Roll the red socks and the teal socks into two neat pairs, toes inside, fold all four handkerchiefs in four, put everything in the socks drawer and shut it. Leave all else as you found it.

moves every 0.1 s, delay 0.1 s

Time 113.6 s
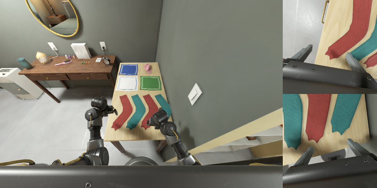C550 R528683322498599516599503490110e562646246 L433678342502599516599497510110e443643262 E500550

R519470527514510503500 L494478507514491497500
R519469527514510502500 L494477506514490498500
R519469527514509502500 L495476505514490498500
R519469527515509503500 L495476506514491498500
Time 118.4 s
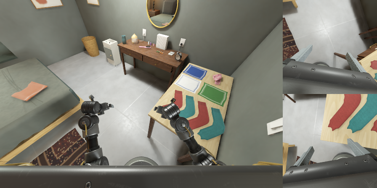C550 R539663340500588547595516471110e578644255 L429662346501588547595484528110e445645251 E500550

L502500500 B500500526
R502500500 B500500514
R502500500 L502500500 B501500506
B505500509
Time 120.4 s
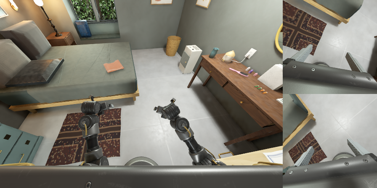C550 R539663340499588547595516471110e578644256 L429662346501588547595484528110e444645251 E500550

B518501532
L501499499 B512501522
B506501511
R502499498 L502499499 B507501502
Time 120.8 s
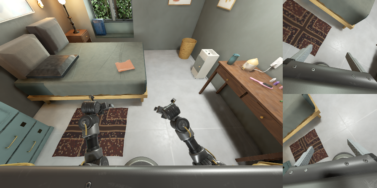C550 R540663339500588547595516471110e579644253 L430662346501588547595484528110e445645251 E500550

B519501500
B534501499
B545500497
B550500496
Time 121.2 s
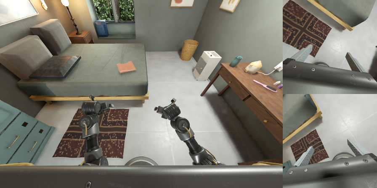C550 R540663340499588547595516472110e579644258 L430662347501588548595484528110e445645257 E500550

B548500498
B538500499
B524500499
hold
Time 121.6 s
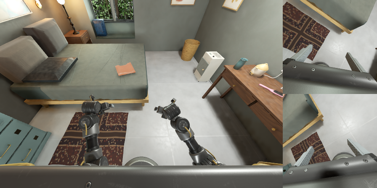C551 R540664339499589546595516471110e578644252 L430663346501588547595484528110e445645251 E500550

hold
hold
hold
hold
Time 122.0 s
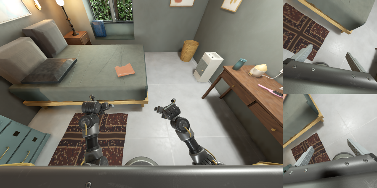C550 R540663340499588547595516471110e578644254 L430662347501588548595484528110e445645253 E500550

hold
hold
hold
hold
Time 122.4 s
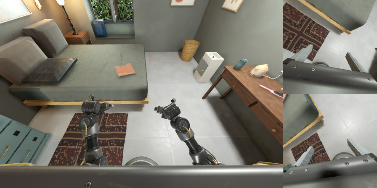C550 R540663339499588547595516471110e578644253 L430662346501588547595484528110e445645252 E500550

hold
E501499
E511497
E534492
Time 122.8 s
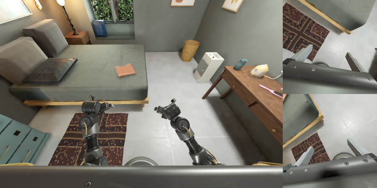C550 R540663339500588547594516471110e578644252 L430662347501588547595484528110e445645252 E500550

E564486
E595479
E622472
E642468
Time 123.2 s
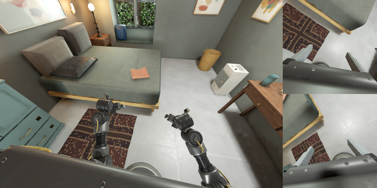C547 R570664322513588545582516445110e581645228 L467663361515588545599484499110e453646266 E517546

E652466
E653466
E644468
E626471
